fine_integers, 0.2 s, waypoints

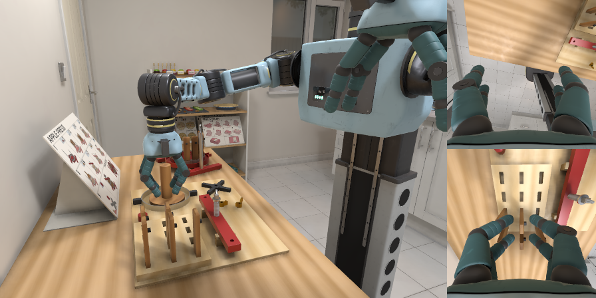R 560 -101 948, 0 0 -100, -98 20 0, 24, tips 19 -20 131, 19 20 131, -19 20 131, -19 -20 131. L 409 292 1167, 0 0 -100, 0 -100 0, 112, tips 19 66 131, 19 -66 131, -19 -66 131, -19 66 131. Base. Camera 744 470 1212, -49 -82 -28, -86 51 0
55951,-10058,94797,19805,-24350,34,2368,1857,-1961,13100,1857,2027,13098,-1857,2043,13093,-1857,-2003,13089,40938,29229,116661,-31415,6,18,11170,1857,6610,13105,1857,-6606,13105,-1857,-6606,13105,-1857,6611,13103,0,0,0

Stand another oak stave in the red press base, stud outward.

55928,-9984,92991,19799,-24350,39,2372,1857,-1960,13097,1857,2058,13086,-1857,2092,13081,-1857,-1982,13070,40917,29220,116671,-31407,6,25,11170,1857,6610,13104,1857,-6606,13105,-1857,-6606,13105,-1857,6614,13101,-20,-15,0
